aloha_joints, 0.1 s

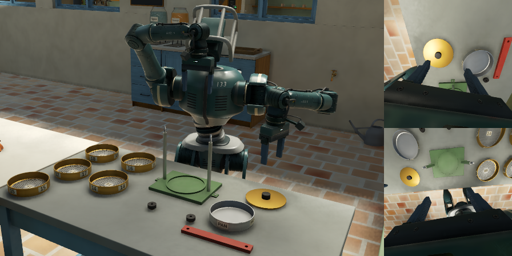R joints 142 10 -102 84 140 -95 77, 357 11 384, 0 0 -100, -12 -99 0, 87. L joints 101 57 -88 95 98 -100 99, 473 308 195, 0 -1 -100, 87 -50 0, 83. Torso joints 384. Base. Camera 1784 342 727, -92 -22 -32, -24 97 3
[1.767, 0.997, -1.540, 1.659, 1.703, -1.751, 1.723, 0.75, 2.472, 0.179, -1.778, 1.460, 2.445, -1.666, 1.342, 0.79, 0.384, 0.000, 0.000, 0.000]

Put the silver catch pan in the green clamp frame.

[1.736, 0.877, -1.546, 1.557, 1.683, -1.719, 1.684, 0.43, 2.474, 0.304, -1.875, 1.628, 2.416, -1.568, 1.455, 0.47, 0.384, 0.000, 0.000, 0.000]
